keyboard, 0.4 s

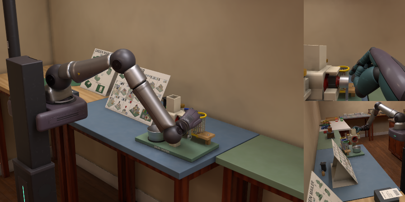R 166 681 1743, 8 49 87, 68 -66 31, 0, tips 21 44 81, 18 47 124, 6 43 75, -10 40 66, -22 39 60. Base. Camera 1759, 0 32 95, 100 0 0

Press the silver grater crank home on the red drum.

> d8 f1 w1 k1 e1 j13
